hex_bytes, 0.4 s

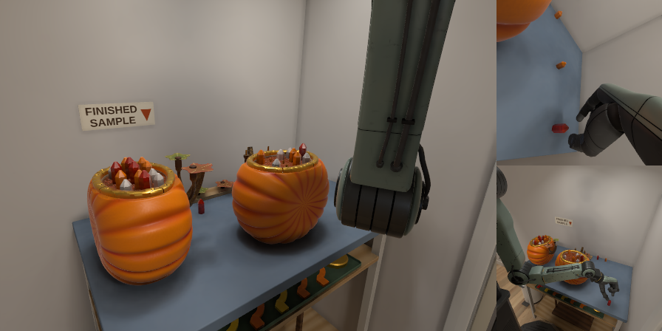R 404 334 790, 47 88 8, -16 0 99, 16, tips 19 31 148, 20 81 150, 8 52 89, -13 48 79. Base. Camera 414, 1 31 95, 100 -2 0

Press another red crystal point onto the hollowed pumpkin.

7F780D85383389887FDAE800800800800800800800800800800800800800800800
